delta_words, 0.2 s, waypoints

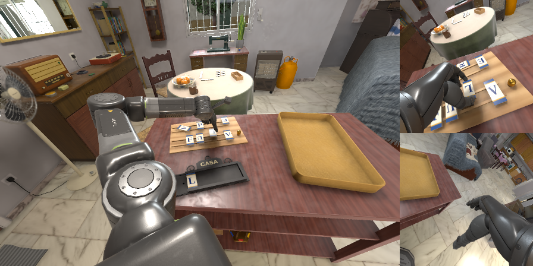R 424 153 26, 0 100 0, 88 0 47, 96, tips 15 -12 123, 21 106 124, 4 106 125, -13 107 122, -28 104 102. L 42 462 603, 28 96 6, 14 2 -99, 27, tips 15 -17 124, 15 -76 125, 6 -43 75, -10 -40 67, -21 -39 60. Base. Head 62 38. Camera 1340, -5 64 77, 100 8 0

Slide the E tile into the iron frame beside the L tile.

R right 0 tipaway 0 L right 14 away 27 tipaway 1 ccw 18 tipright 2 close 1t500500500m500500500r500501500l500500500 B500500500 E499500
